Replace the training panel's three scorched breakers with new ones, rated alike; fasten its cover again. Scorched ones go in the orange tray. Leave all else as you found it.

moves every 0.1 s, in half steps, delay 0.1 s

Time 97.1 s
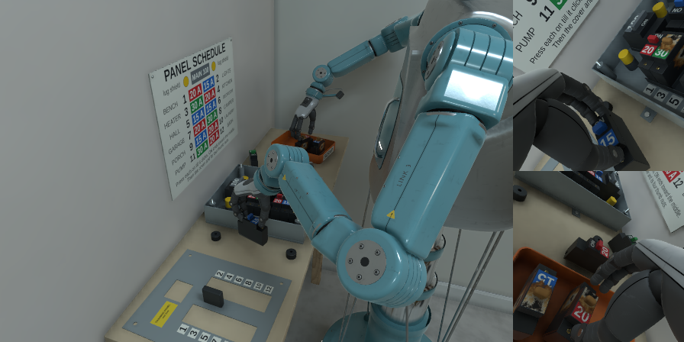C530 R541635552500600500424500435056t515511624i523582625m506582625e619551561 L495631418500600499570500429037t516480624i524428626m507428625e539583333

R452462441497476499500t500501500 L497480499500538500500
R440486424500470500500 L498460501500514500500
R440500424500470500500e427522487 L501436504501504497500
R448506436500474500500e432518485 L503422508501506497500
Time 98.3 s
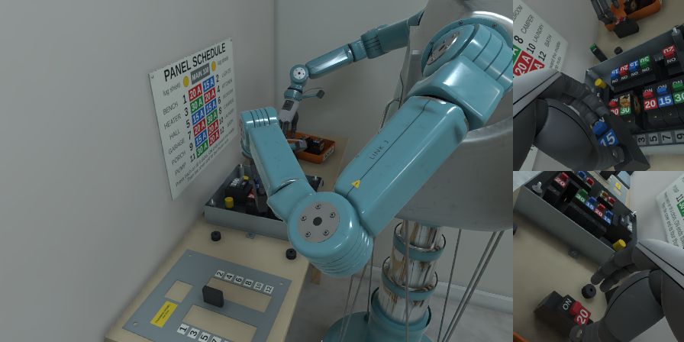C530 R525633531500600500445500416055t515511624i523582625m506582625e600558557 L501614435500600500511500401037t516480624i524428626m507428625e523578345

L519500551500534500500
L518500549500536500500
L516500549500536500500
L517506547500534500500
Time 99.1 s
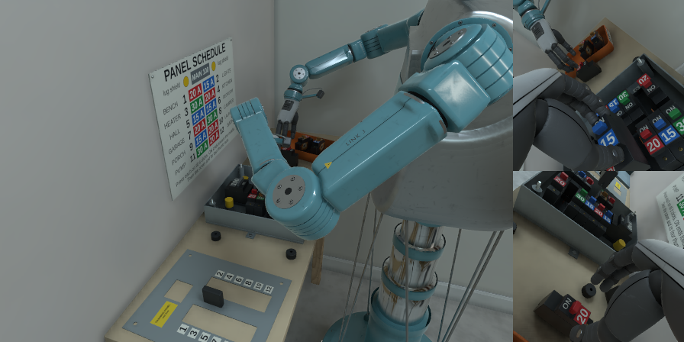C530 R525633531500600500445500416055t515511624i523582625m506582625e600558557 L508620453500600501468501405037t516480624i524428626m507428625e519581364

L500526500
L500522500
L500512500
hold
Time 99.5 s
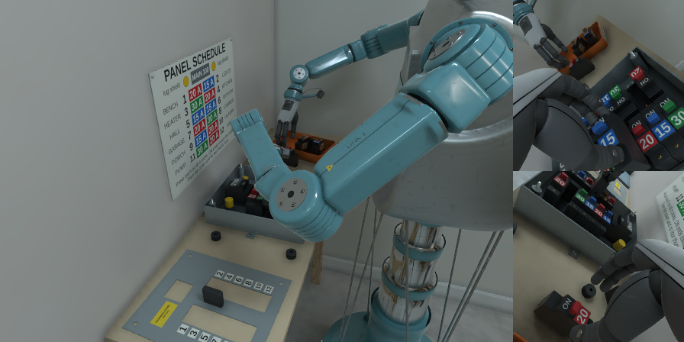C530 R525633531500600500445500416055t515511624i523582625m506582625e600558557 L508626453500600500468500405037t516480624i524428626m507428625e520582364

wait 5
L499498498
hold
hold
hold
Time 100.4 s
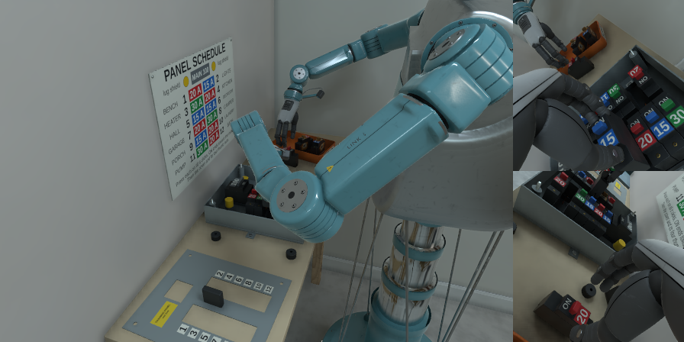C530 R525633531500600500445500416055t515511624i523582625m506582625e600558557 L508626453500600500468500405037t516480624i524428626m507428625e520582364

R500516500t500505500i501495500m500495500 L500516500
R503530501 L500532500
R502536499t500505500i500495500m500495500 L501544502
R500536500t500504500i500496500m500496500 L501546502
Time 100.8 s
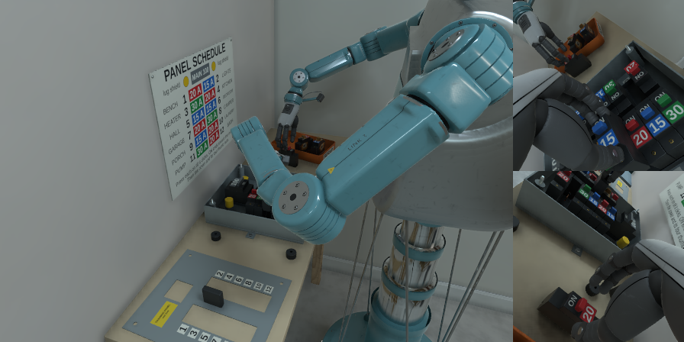C530 R525638531500600500445500416046t515516624i524577625m506577625e600560556 L508631453500600500468500405037t516480624i524428626m507427625e522584364

R500532500t500503500m500498500 L502542499
R500526500t501514498i499493499m500493498 L500534500
R500514500t500501500i500499500m500499500 L500524500
Ri500501500 L500516500
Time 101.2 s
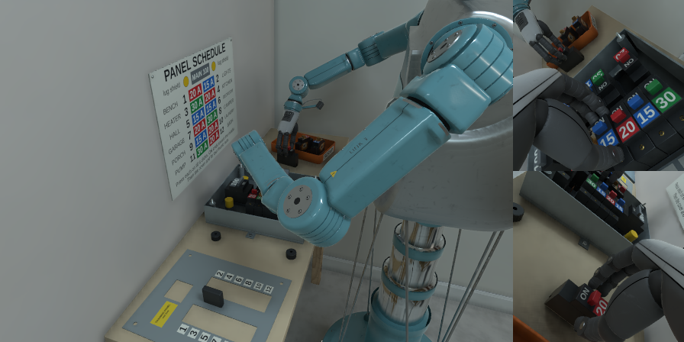C530 R525643531501600500445500416032t516525624i523571625m506572624e598563554 L508639453500600501468501405037t516480624i524428626m507428625e523586365

L499514498
L499520498
Ri500501500 L501526497
L501530497
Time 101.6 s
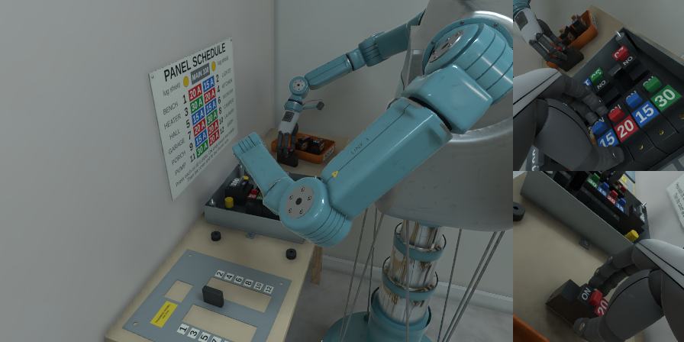C530 R525643531500600500445500416040t515519624i524574625m506574625e598563554 L508639453500600501468501405037t516480624i524429625m507428625e524586365

hold
hold
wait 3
R495502504
hold
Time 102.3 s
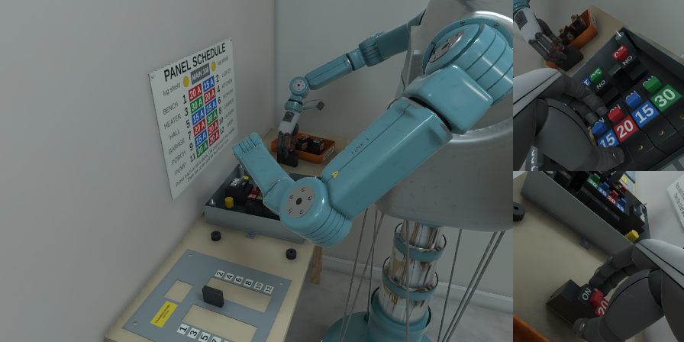C530 R525643531500600500445500416040t515519624i524574625m506574625e598563554 L508639453500600501468501405037t516481624i524429625m507429625e524586366

hold
hold
L500518496
R496502501 L500508496
L501500497
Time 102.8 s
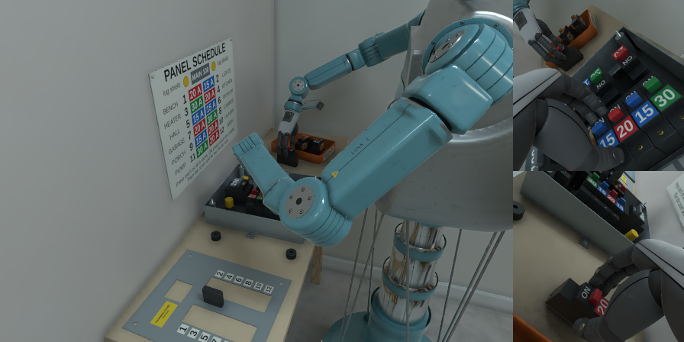C530 R525644531500600500445500416040t515519624i524574625m506574625e598563554 L508639453500600501468501405037t516481624i524429625m507429625e524586365

L499492498
L499492498
hold
Lt503464488
hold
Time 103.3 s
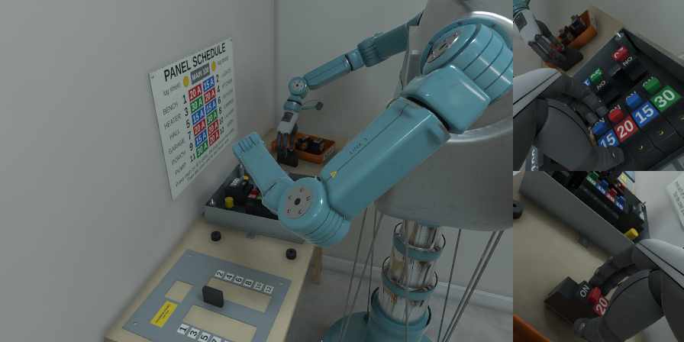C530 R525644531500600500445500416040t515519624i524574625m506574625e598563554 L508639453500600500468501405037t516480624i524428625m507428625e524586365

Rt500503500i500497500m500497500
R499500498t500505500i500495500m500495500
Rt500505500i500495500m500495500
Rt500504500i500495500m500495500
Rt500504500i500495500m500495500
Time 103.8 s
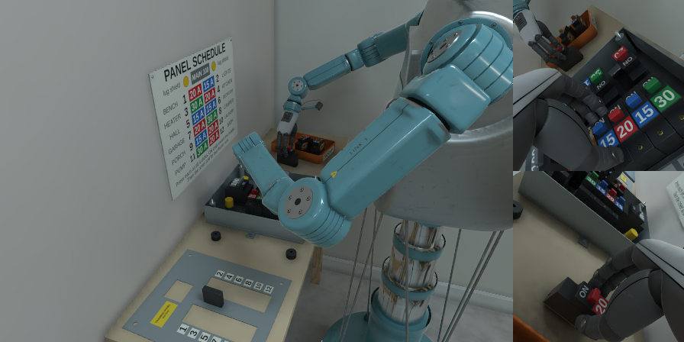C530 R524644531500600500445500416029t515524624i524569625m506568625e598563554 L508639453500600501468501405037t516480624i524428626m507428625e524586365

Rt500504500i500495500m500495500
Rt500504500i500495500m500495500
R502500499t500504500i500495500m500495500
Rt500504499i500498499m500498499
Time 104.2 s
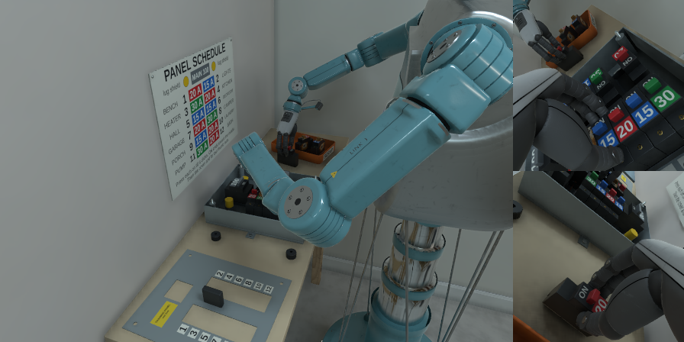C530 R524643531500600500445500416022t515527625i524564626m506564626e598563554 L508639453500600501468501405037t516480624i524428626m507428625e524586365

Rt501515496i499494498m500494497
Rt502524491i498490496m499490495
R500496500t502526491i498488496m499489495
R500492500501504502500i498487496m499487495
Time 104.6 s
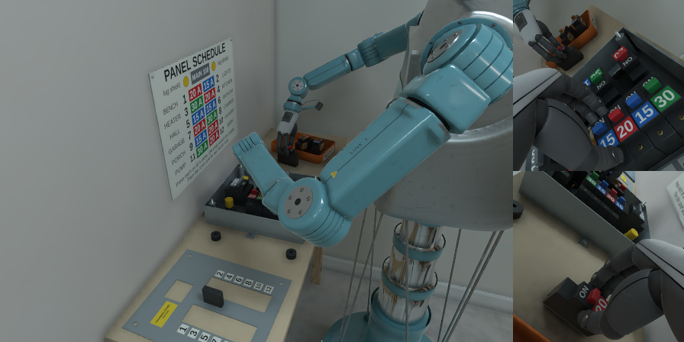C530 R525644531501600500445500416019t515530624i524563625m506563625e598563554 L508639453500600501468501405037t516480624i524428626m507428625e524586365

R500492500501520502500
R503496501500538500500
R503500501500550500500e523480515
R502500499500556500500
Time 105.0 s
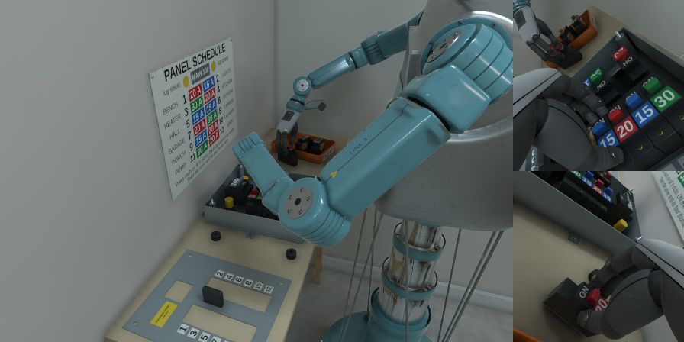C530 R525643531500600500427500432019t515529624i524563625m506563625e602561557 L508639453500600501468501405037t516480624i524428626m507428625e524586365

R499498498500552500500
R499498496498544501500
R499502498498526501500
R501506497
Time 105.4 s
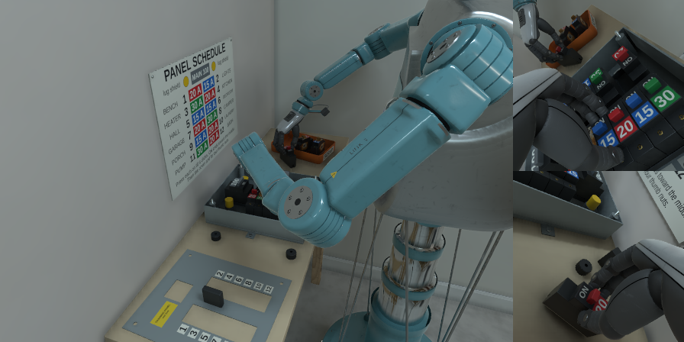C530 R524643531500600500410500457019t515529624i524563625m506563625e605558558 L508639453500600501468501405037t516480624i524428626m507428625e524586365

R502504499500502500500
hold
R500500500
hold
Rt502520494i499491497m500491496
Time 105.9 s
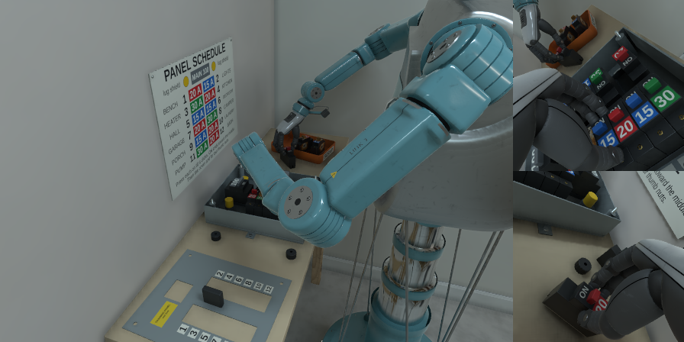C530 R524644531500600500409500458019t515529624i524563625m506563625e605558558 L508639453500600501468501405037t516480624i524428626m507428625e524586365

R502502499t501507498i500497499m500497499
Rt500499500i500501500m500501500
Rt500499500i500501500
Rt500499500i500502500m500502500
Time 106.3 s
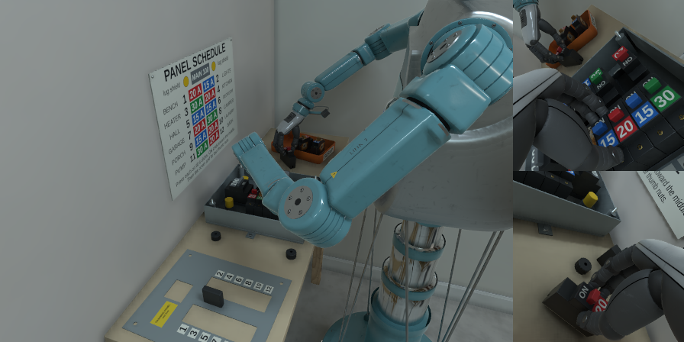C530 R525644531500600500409500458023t515526624i524565625m506565625e605558558 L508639453500600501468501405037t516480624i524428626m507428625e524586365

R500500500t500498500i500502500m500502500 Lt504464488m498518493
R500496500t500495500i500506500m500507500
R500486500t500490500i500511500m500511500
R498476501t500486500i500515500m500515500
R499472503t500488500i500513500m500513500
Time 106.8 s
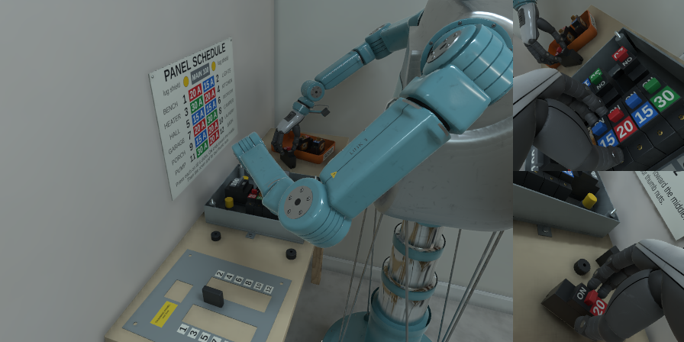C530 R524641531500600500409500458044t515517624i524576625m506576626e606557559 L508639453500600501468501405037t515480624i524428626m506428625e524586365

R501474502500496500500
R501484502500478500500
R500496500502454499500
R498500501502434499500
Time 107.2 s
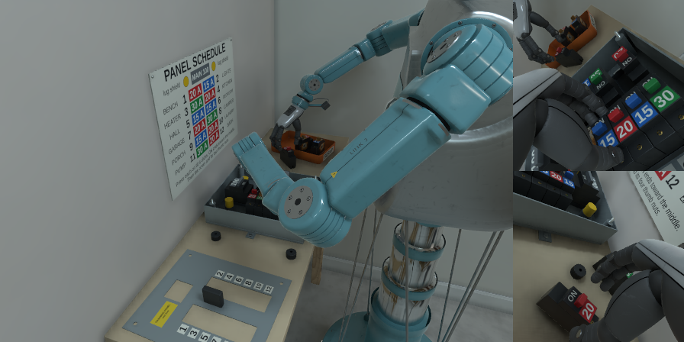C530 R525638532500600500418500443059t515510624i524583625m506584625e605556559 L508639453500600500468501405037t515480624i524428626m506428625e524586365

R499500498500422500500
R500500496498412501500
R499500498498404501500
R500498500500400500500
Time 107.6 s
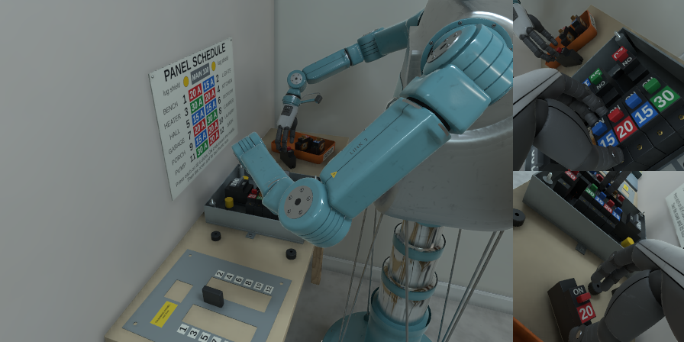C530 R524638532500600500467500406059t515510624i524584625m506584625e594561554 L508639453500600500468501405037t515480624i524428626m506428625e524586365

R500498500502400499500
R500500500502408499500
R500500500502420499500
R500506500502444499500
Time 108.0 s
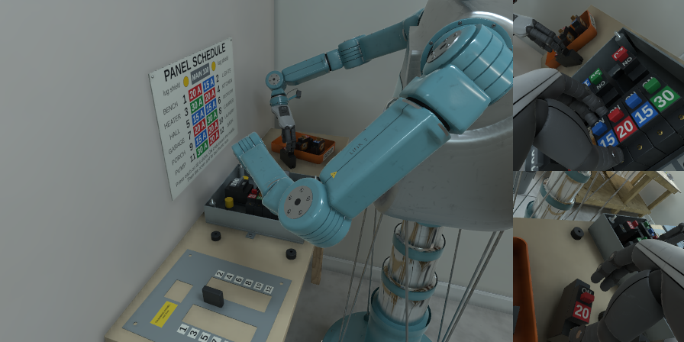C530 R524638531500600499532499405059t515510624i524584625m506584625e576563544 L508639453500600500468501405037t515480624i524428626m506428625e524586365

R503516501
R503520501503494501500
R500518500
R500512500
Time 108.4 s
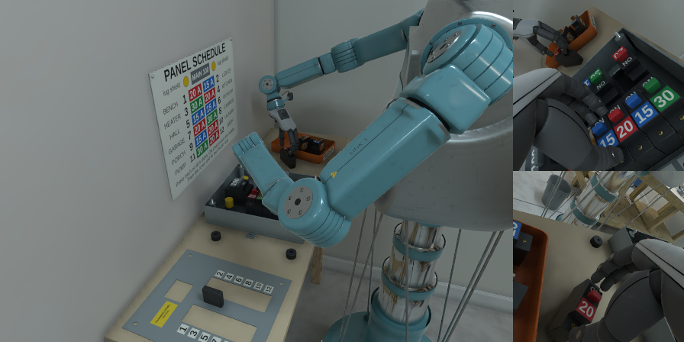C530 R524641531500600500543500410059t515510624i524584625m506584625e573565540 L508639453500600500468501405037t515480624i524428626m506428625e524586365

R500506500
hold
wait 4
R504498499
hold
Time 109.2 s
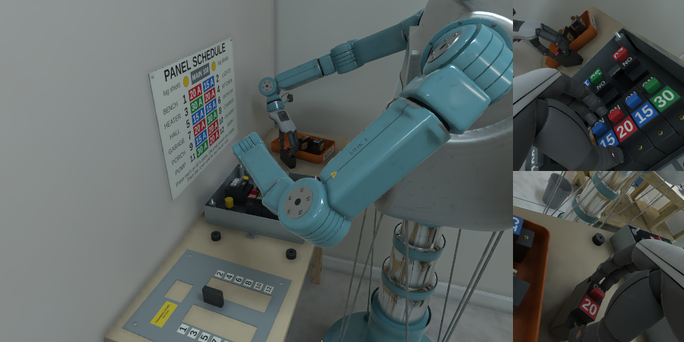C530 R524642531500600500543500410059t515510624i524584625m506584625e573565540 L508639453500600501468501405037t515480624i524428626m506428625e524586365

hold
hold
R502500495t500502500m500499500
R504500492t500506500i500497500m500497500
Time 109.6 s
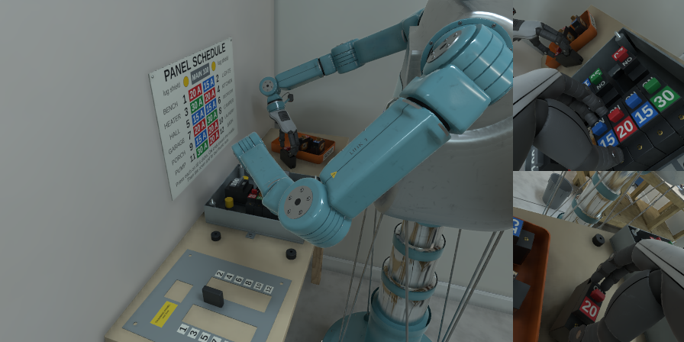C530 R525642531500600500543500409059t515510624i524584625m506584625e573565540 L508639453500600501468501405037t515480624i524428626m506428625e524586365

Rt500502500i500498500m500498500
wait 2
R501500497t500502500i500497500m500497500
Rt500504500i500495500m500495500
Rt500504500i500495500m500495500
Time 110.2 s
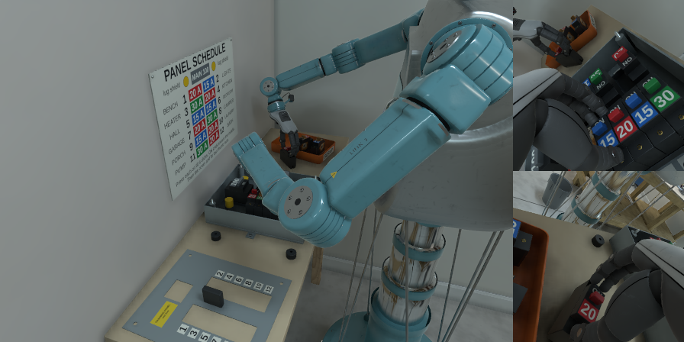C530 R525642530500600500543500410052t515514624i524580625m506580626e574565541 L508639453500600501468501405037t515480624i524428626m506428625e524586365

Rt500504500i500495500m500495500
Rt500504500i500495500m500495500
Rt500504500i500495500m500495500
R498500501t500499500i500499500m500494500
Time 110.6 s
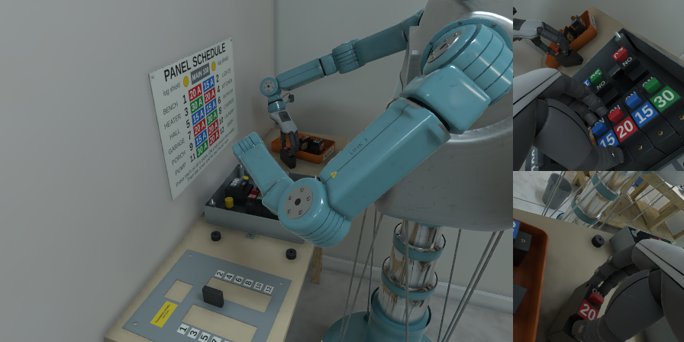C530 R525642530500600500543500409042t515518625i524574626m506574626e574565541 L508639453500600501468501405037t515480624i524428626m506428625e524586365

R498498501t501512498i499494499m500494498
R500486500t502527493i498488497m500489496
R500474500t503538488i498483496m499485494
R500460500t503536488
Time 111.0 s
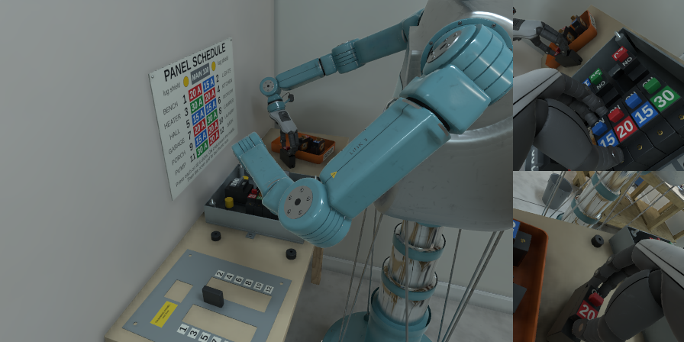C530 R525640530500600500543500409038t516519624i524572625m507572625e575564542 L508639453500600501468501405037t515480624i524428626m506428625e524586365

R500454500t503536488i498481495m499482493e510474522
R500458500e507474519
R502470499499500498500
R502484499 Lt503464488i497520494m500519492
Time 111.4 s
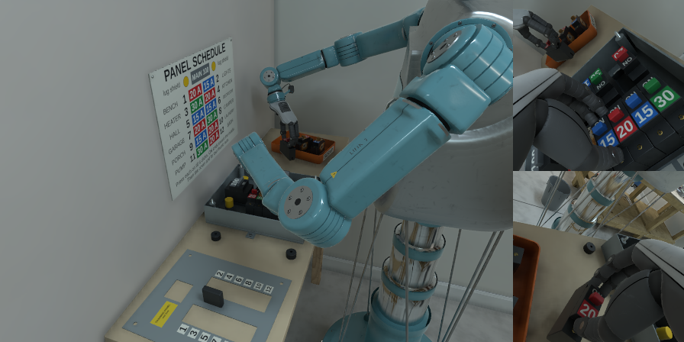C530 R525632530499600500543500409037t516520624i523572625m506572625e576559546 L508639453500600501468501405037t515480624i524428626m506428625e524586365

hold
hold
hold
R500478500 Lt502472493i499515496m500514495
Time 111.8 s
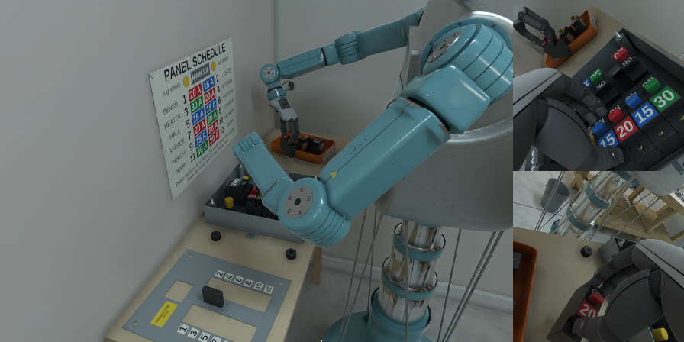C530 R525631531500600500543500409037t516520624i523572625m506572625e576559546 L508639453500600500468501405037t515480624i523428625m507428625e524586365

R499454498500502500500 L499496498t501490499i500505499m500505499
R499428492500504500500 Lt500501500i500499500m500499500
R501418480500506500500 L499498498i499499500
R501440446500518500500 Lt500501500i499498500m500499500
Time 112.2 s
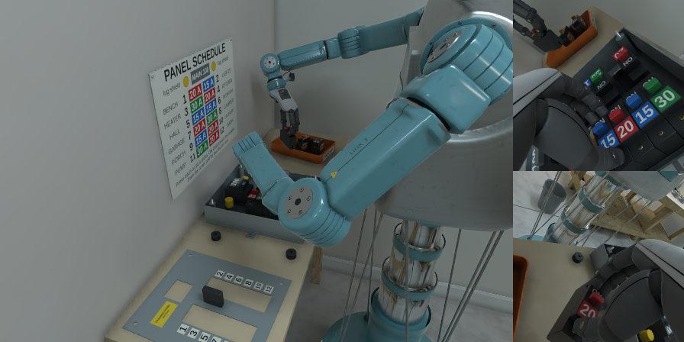C530 R525617529500600500540500408037t516520624i523572625m506572625e580554550 L508639453500600501468501405041t515482624i524426626m507426626e524586365

R502474414499530498500e521492516 L500496500t500502500m500499500
R502492397499536498500 L502480499t500506500i500495500m500495500
R500498391499538498500 L500462494i500494500m499493500
R500500391499538498500 L488452473t500503500i501496500m499495500
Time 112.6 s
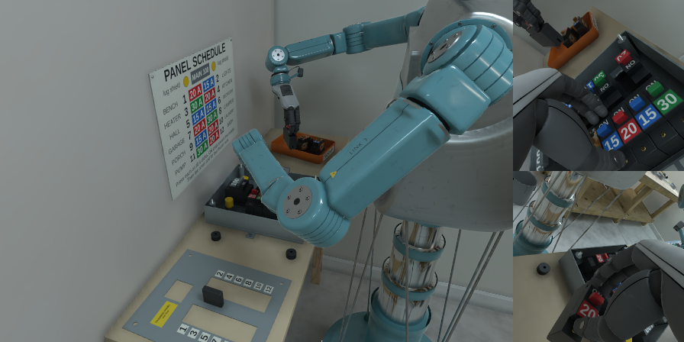C530 R525614509501600501517501401037t516520624i523572625m506572625e583554552 L507634452500600500468500405051t515487624i523421626m507421626e522585364

R502500390497538499500 L475454450500502500500
R501500389498540501500e493506494 L464472426
R500500391500538500500e483502489 L458492409499502498500t500499500m500501500
R501500393499538498500e474506482 L455500402499504498500
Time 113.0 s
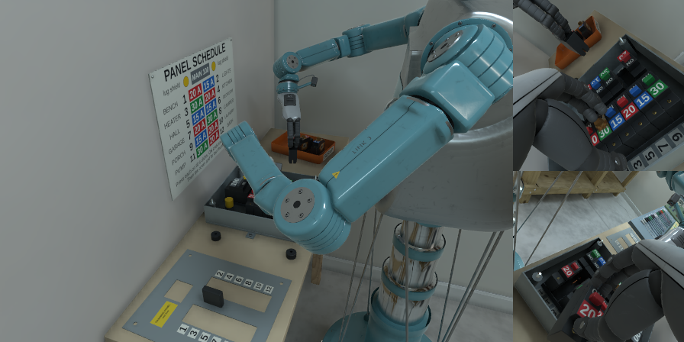C530 R526614486502600501489501401037t516520624i523572625m506572625e581555550 L500628438500600500467500406053t515487624i524420626m506419626e521580353

R500504397497536499500e471510479 L453500402
R500520421498528501500 L454500404500502500500
R500538449498518501500t502536488 L454502404498502501500
R502542476 L454502404498504501500
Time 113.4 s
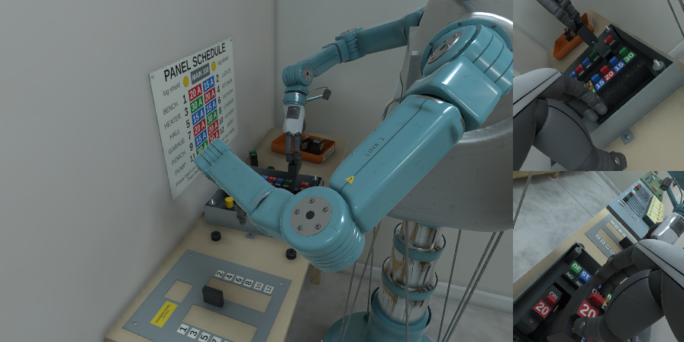C530 R526618468502600499469500405037t515520624i523572625m506572625e576559546 L491628417500600500465500406052t515487624i524420626m506420626e523575341

R502538493 L454500404
R500530500500502500500 L454500404500502500500e503470467
R501524502 L454500404500502500500
R500512500500500500500 L453498402498504501500
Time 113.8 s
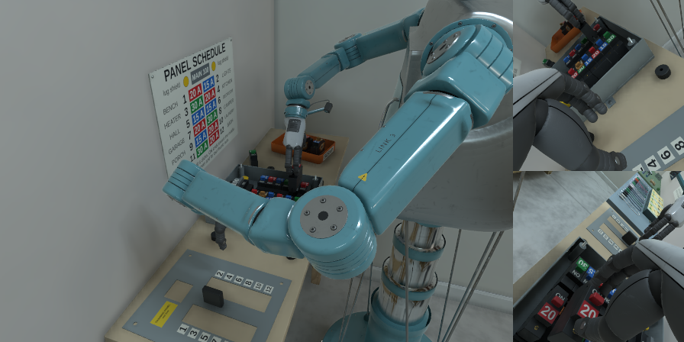C530 R526625468503600499467500406037t515520624i523572625m506572625e577562544 L481628396500600501463501407052t515487624i524420626m506420626e524569334

R500504500 L457504407
L465530428
L477554451
L489558476
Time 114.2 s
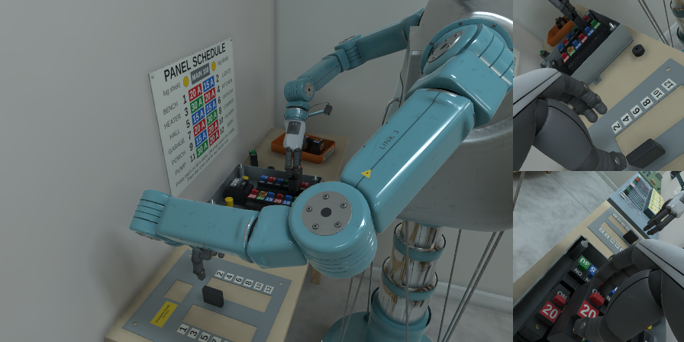C530 R526626467503600499467500405037t515520624i523572625m506572625e577563544 L473634380500600500462500407052t515487624i524420626m506420626e524569334

L495546493
L500526500
hold
L500500500500502500500
